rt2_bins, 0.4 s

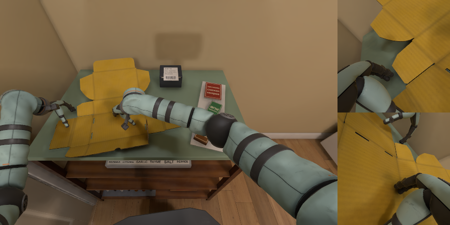R 549 129 12, 13 -6 -99, 59 81 3, 81, tips 12 -11 103, 18 91 104, 3 89 105. L 578 363 24, -9 -22 -97, -99 -8 11, 81, tips 13 11 103, 17 -89 104, 4 -90 105. Base. Camera 120 -10 537, 64 -9 -76, -12 -99 1

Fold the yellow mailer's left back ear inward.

0 128 128 128 128 128 128 0 129 129 128 128 126 128 128 128 128 129 125 127 94 126 134 0 128 128 128 128 128 128 128 128 128 128 128 128
